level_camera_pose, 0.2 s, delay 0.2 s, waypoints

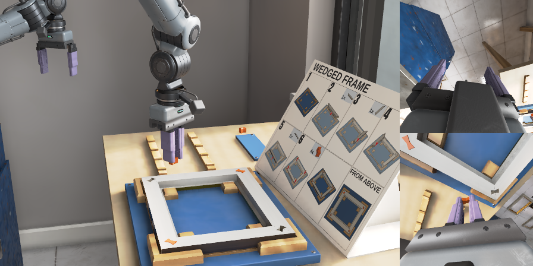R -65 456 1123, 0 100 0, -63 0 -78, 17. L -440 377 1630, 0 100 0, 94 0 -34, 94. Base. Camera 1317, 0 34 94, 100 1 0
R484614531500600500437500422017 L390594657500600500594500466094 B500500500

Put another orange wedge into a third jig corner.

R473615517500600500446500416000 L390594658500600500594500466094
